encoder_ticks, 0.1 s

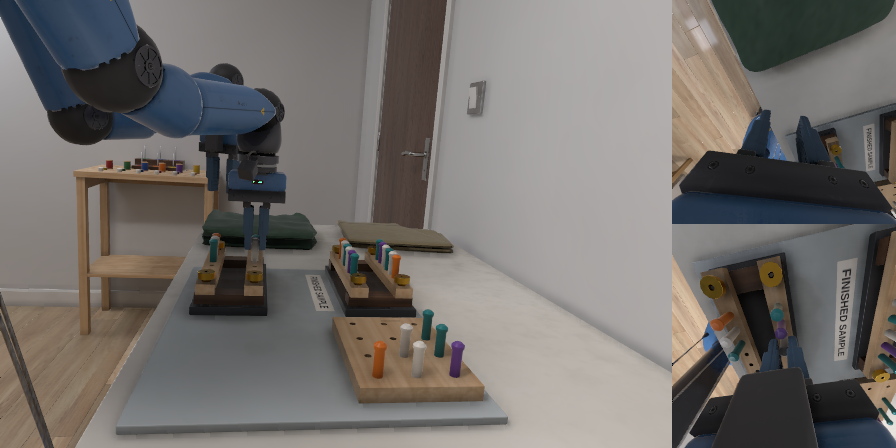R joints -45 32 60 0 -92 -29, 467 167 874, 0 0 -100, 96 -28 0, 14. L joints 29 16 98 0 -113 -166, 464 431 938, 0 0 -100, 68 -73 0, 38. Torso joints 745. Base. Camera 232 -641 1067, 43 89 -18, 90 -42 7
1539,2417,2727,2047,999,1718,14,2381,2227,3158,2046,758,158,38,745,0,0,2048

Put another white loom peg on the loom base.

1539,2417,2719,2047,1008,1718,0,2381,2227,3158,2046,758,158,38,745,0,0,2048
